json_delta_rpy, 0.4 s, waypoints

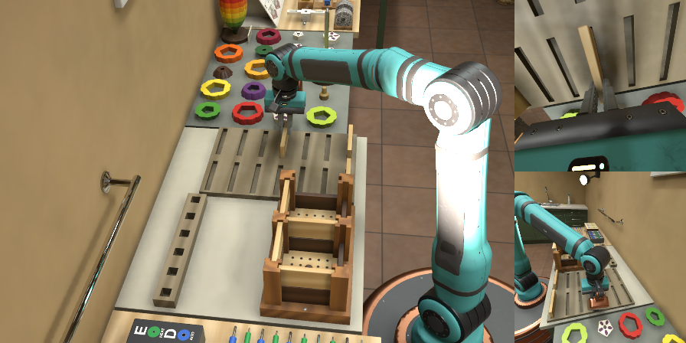R 320 -573 851, 0 0 -100, 91 -41 0, 11. Camera 723 760 1928, -17 -73 -66, -96 27 -5

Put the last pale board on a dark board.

{"arm": {"position": {"x": 5.8, "y": 38.5, "z": 118.6}, "rotation": {"roll": -0.1, "pitch": 0.1, "yaw": 16.7}, "grip": 0.00}}
